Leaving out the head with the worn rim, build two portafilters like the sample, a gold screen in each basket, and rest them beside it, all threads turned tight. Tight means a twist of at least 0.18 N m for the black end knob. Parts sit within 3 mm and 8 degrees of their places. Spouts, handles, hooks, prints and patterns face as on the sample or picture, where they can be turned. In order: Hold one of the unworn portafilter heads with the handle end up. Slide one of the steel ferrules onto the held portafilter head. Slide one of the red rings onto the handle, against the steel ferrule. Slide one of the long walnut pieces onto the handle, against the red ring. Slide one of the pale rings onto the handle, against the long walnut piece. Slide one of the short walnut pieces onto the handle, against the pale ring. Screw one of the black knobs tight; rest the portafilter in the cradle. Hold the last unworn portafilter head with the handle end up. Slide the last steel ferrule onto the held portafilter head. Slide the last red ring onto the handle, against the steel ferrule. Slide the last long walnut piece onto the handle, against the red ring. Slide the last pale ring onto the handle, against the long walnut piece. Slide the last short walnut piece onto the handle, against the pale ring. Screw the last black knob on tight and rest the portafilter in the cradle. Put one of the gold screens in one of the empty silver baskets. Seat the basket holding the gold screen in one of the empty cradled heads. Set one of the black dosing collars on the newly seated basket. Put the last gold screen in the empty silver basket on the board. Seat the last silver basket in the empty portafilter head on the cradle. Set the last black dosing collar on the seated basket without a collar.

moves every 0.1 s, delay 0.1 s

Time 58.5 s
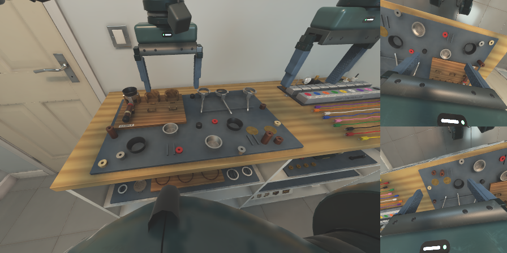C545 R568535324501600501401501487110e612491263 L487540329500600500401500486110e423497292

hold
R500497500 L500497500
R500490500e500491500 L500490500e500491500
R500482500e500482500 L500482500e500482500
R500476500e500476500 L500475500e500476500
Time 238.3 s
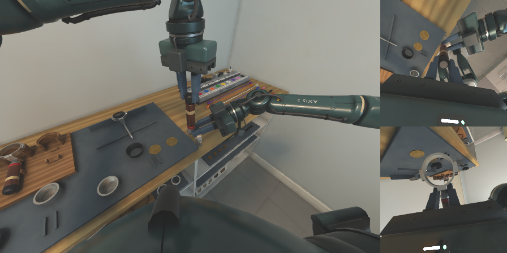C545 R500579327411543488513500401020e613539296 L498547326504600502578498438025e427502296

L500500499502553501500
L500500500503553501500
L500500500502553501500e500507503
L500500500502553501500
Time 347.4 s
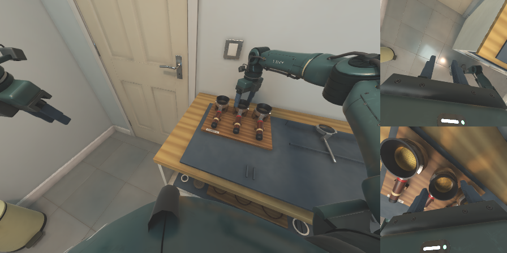C545 R567593388500600500589500546079e585529316 L405561321505596529599500484039e365532244

R501487499
R503475496501500500511
R514470483
R525472470
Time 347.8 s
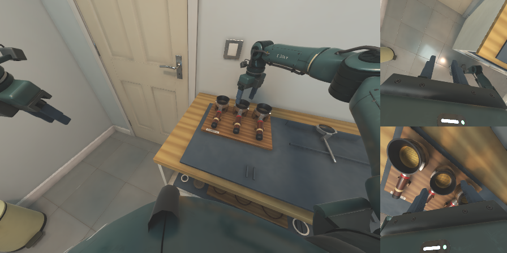C545 R568586386500600501589499546085e586527315 L405561321505596529599500484039e365532244

R532475462
R533477460
R532478459e539492463
R532479459e535496463
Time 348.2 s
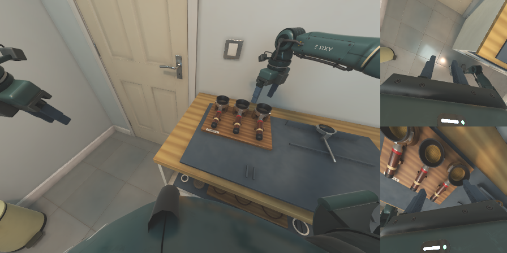C545 R580576371500600501589500546090e604521302 L405561321505596529599500484039e365532244

R531479461e531500463
R529481465
R522486473
R515490482
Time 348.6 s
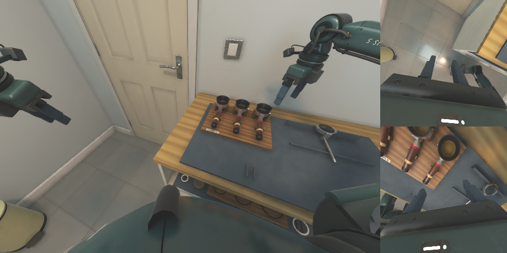C545 R592567355500600501589500546090e617521287 L405561321505596529599500484039e365532244

R508495491
hold
hold
hold
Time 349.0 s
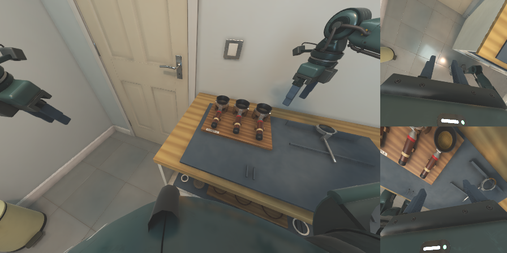C545 R595566352500600501589500546090e620522282 L405561321505596529599500484039e365532244

hold
hold
hold
hold
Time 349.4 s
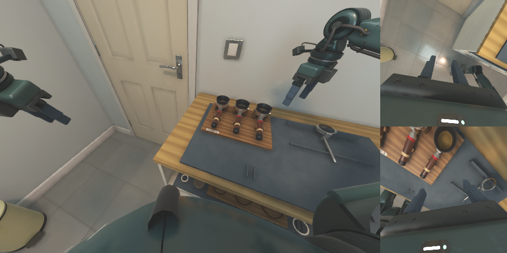C545 R595566352500600500589500546090e620522282 L405561321505596529599500484039e365532244

hold
hold
hold
hold
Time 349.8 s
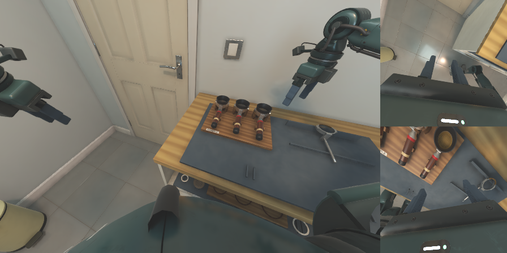C545 R595566352500600500589500546090e620522282 L405561321505596529599500484039e365532244

done
